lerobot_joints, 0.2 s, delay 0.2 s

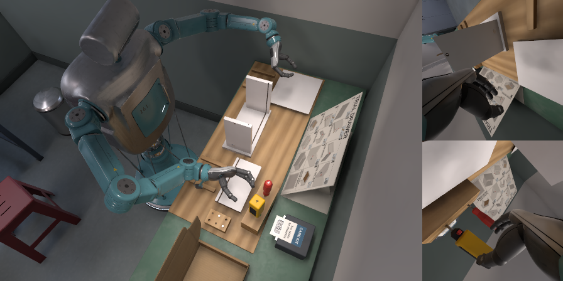R joints 93 34 -125 105 -30 -70 39, 625 -164 187, 90 -43 -3, 43 90 3, 66, tips 15 6 125, 21 87 125, 4 88 125. L joints 40 66 -24 82 -73 54 42, 596 444 201, 90 5 -43, 11 94 32, 26, tips 15 -27 124, 21 -67 126, 4 -68 125. Torso joints 306. Base. Camera 790 -505 1172, -32 42 -85, 89 45 -11
{"right_j1.pos": 92.7, "right_j2.pos": 33.7, "right_j3.pos": -124.6, "right_j4.pos": 104.7, "right_j5.pos": -29.6, "right_j6.pos": -69.8, "right_j7.pos": 39.4, "right_grip.pos": 69, "right_thumb_x.pos": 15.2, "right_thumb_y.pos": 6.4, "right_thumb_z.pos": 124.5, "right_index_x.pos": 21.2, "right_index_y.pos": 87.3, "right_index_z.pos": 125.5, "right_middle_x.pos": 4.2, "right_middle_y.pos": 87.6, "right_middle_z.pos": 125.1, "left_j1.pos": 39.9, "left_j2.pos": 65.7, "left_j3.pos": -23.7, "left_j4.pos": 81.7, "left_j5.pos": -72.7, "left_j6.pos": 53.5, "left_j7.pos": 42.4, "left_grip.pos": 27, "left_thumb_x.pos": 14.9, "left_thumb_y.pos": -26.5, "left_thumb_z.pos": 124.4, "left_index_x.pos": 20.9, "left_index_y.pos": -67.1, "left_index_z.pos": 125.6, "left_middle_x.pos": 4.3, "left_middle_y.pos": -67.7, "left_middle_z.pos": 125.4, "t1.pos": 306.3, "forward.pos": 0.0, "left.pos": 0.0, "turn_left.pos": 0.0}

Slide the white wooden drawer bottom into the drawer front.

{"right_j1.pos": 92.7, "right_j2.pos": 33.7, "right_j3.pos": -124.6, "right_j4.pos": 104.7, "right_j5.pos": -29.6, "right_j6.pos": -69.8, "right_j7.pos": 39.4, "right_grip.pos": 69, "right_thumb_x.pos": 15.4, "right_thumb_y.pos": 5.9, "right_thumb_z.pos": 124.8, "right_index_x.pos": 21.2, "right_index_y.pos": 87.3, "right_index_z.pos": 125.8, "right_middle_x.pos": 4.3, "right_middle_y.pos": 87.3, "right_middle_z.pos": 125.9, "left_j1.pos": 42.7, "left_j2.pos": 66.3, "left_j3.pos": -28.9, "left_j4.pos": 80.2, "left_j5.pos": -76.7, "left_j6.pos": 69.1, "left_j7.pos": 23.5, "left_grip.pos": 27, "left_thumb_x.pos": 15.5, "left_thumb_y.pos": -26.7, "left_thumb_z.pos": 124.5, "left_index_x.pos": 21.0, "left_index_y.pos": -67.1, "left_index_z.pos": 125.8, "left_middle_x.pos": 4.3, "left_middle_y.pos": -67.5, "left_middle_z.pos": 125.8, "t1.pos": 306.4, "forward.pos": 0.0, "left.pos": -0.1, "turn_left.pos": 0.0}
